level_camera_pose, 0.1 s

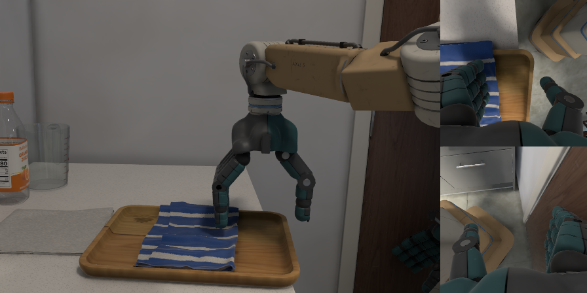R 616 624 1244, -66 75 4, 9 3 100, 156, tips 0 -96 181, 43 93 184, 14 93 184, -14 93 184, -43 93 184. L 88 282 795, 3 100 3, 100 -3 -6, 122, tips 0 75 181, 43 -74 184, 14 -74 184, -14 -74 184, -43 -74 184. Camera 1245, 1 21 98, 100 -3 0
R654656561434575504509503600156t500500500i500500500m500500500r500500500l500500500 L522570449503600503600497494122t500500500i500500500m500500500r500500500l500500500

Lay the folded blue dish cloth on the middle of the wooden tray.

L520568449502600503600498494115t500497500i500505500m500505500r500505500l500505500
